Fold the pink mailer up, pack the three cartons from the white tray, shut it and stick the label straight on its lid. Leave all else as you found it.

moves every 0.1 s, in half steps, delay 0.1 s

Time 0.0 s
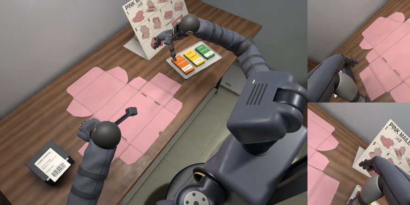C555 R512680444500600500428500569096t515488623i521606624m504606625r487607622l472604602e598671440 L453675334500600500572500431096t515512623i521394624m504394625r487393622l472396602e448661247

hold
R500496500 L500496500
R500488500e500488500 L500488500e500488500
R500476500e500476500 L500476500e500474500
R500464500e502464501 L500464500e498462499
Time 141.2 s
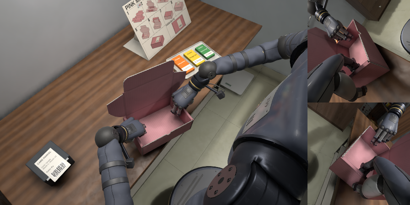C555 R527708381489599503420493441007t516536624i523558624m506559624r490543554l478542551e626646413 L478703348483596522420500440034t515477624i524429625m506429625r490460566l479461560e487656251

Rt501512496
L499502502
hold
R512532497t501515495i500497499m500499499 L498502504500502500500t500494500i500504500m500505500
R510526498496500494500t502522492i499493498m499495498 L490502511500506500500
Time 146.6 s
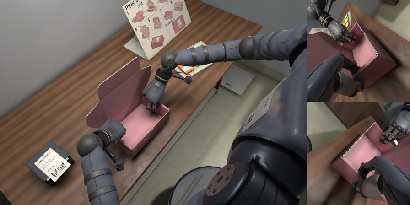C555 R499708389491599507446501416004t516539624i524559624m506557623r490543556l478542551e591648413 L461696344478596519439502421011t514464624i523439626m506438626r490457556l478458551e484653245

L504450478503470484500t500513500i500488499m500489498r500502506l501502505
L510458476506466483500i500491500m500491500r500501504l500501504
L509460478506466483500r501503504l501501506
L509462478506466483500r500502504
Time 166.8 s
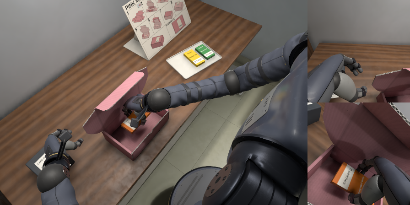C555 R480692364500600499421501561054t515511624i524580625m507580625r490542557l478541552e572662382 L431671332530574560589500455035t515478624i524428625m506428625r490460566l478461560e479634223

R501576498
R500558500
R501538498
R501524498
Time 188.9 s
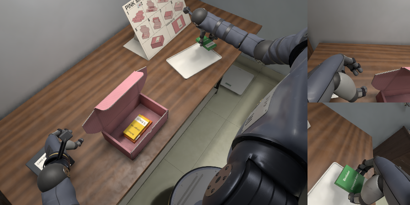C555 R566693478500600500578500562051t516512625i523579626m506578625r490540559l479540553e608652411 L431671333530574559589500455035t515478624i524428625m506428625r490460566l478461560e479634223

R448486424498464499500t500508499r500501499l500501499e517512484
R446496423499462502500
R448498424499462502500
R448498424498462499500
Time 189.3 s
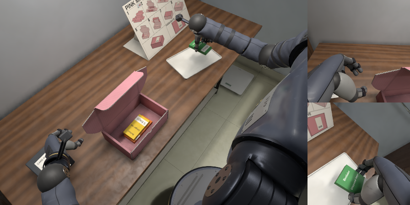C555 R555689463500600500559500581051t516513624i523579626m506578625r490541558l478541552e612654407 L431671333530574559589500455035t515478624i524428625m506428625r490460566l478461560e479634223

R445496425500462500500
R445496425500462500500e498508490
R447496426499462502500e495506493
R447496426499462502500e491506491
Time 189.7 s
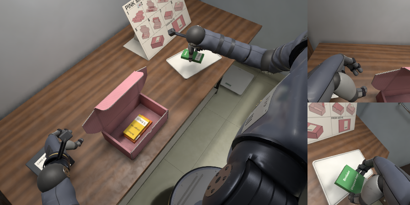C555 R544688446500600500534499594051t516513624i523579626m506578625r490541558l478541552e612657404 L431671333530574559589500455035t515478624i524428625m506428625r490460566l478461560e479634223

R448496424498462499500e486508489
R448496424500464500500e482508491
R447496426499464502500
R447498426497462501500
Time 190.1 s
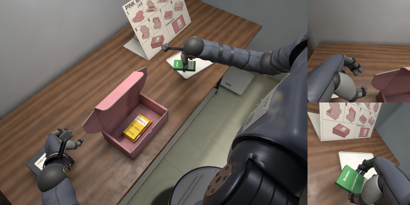C555 R533687430500600500507500600051t516513624i523579626m506578625r490541558l478541552e609659402 L431671333530574560589500455035t515478624i524428625m506428625r490460566l478461560e479634223

R447496426500462500500
R448496424500462500500
R446496423500462500500e469504491
R444498422499462502500e464502492
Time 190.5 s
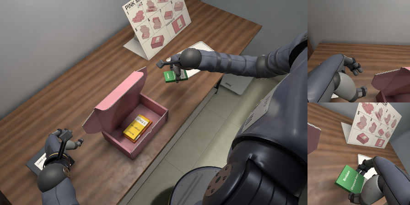C555 R521686414500600500479500598051t516513624i523579626m506578625r490541558l478541552e604661399 L431671333530574559589500455035t515478624i524428625m506428625r490460566l478461560e479634223

R440500422499464502500e459504489
R435504419498464499500e451506483
R431506418498466499500e444504477
R429510417499468502500e442504474
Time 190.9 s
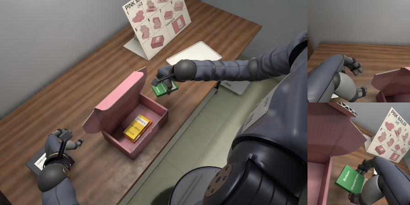C555 R510686399500600500456500590051t516513624i523579626m506578625r490541558l478541552e595661397 L431671333530575559589500455035t515478624i524428625m506428625r490460566l478461560e479634223

R426512418499470502500e441502471
R426512420500470500500
R426510420500468500500
R428512419499468502500
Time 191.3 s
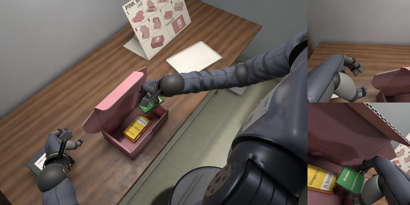C555 R493689379501600500434500575051t516513624i523579626m506578625r490541558l478541552e581662390 L431671333530574559589500455035t515478624i524428625m506428625r490460566l478461560e479634223

R432512425499472502500
R458506453499482502500
R485500484
R500500500
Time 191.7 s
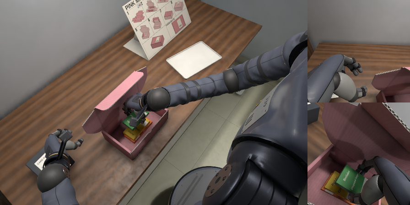C555 R479691364500600500421500561051t516513624i523579626m506578625r490541558l478541552e571660384 L431671332530574560589500455035t515478624i524428625m506428625r490460566l478461560e479634223

Rt499508499i501496499r499501500
R502500501
hold
R500518500e503500504
